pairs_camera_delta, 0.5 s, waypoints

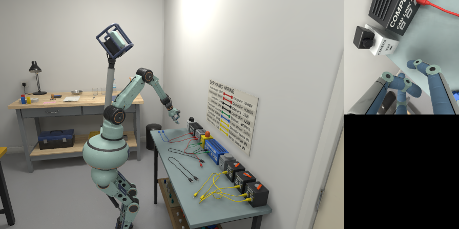R 60 65 2009, 49 77 41, -83 55 -6, 31, tips 0 28 102, 19 11 147, -18 11 147. Base. Camera 795, 3 -95 -32

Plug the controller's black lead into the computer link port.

position x=+48 y=+69 z=-178 rotation rx=-2.8 ry=+21.1 rz=+8.2 grip=-1 thumb thumb_x=+0 thumb_y=+0 thumb_z=-1 index index_x=+0 index_y=-1 index_z=+0 middle middle_x=+0 middle_y=+0 middle_z=+0
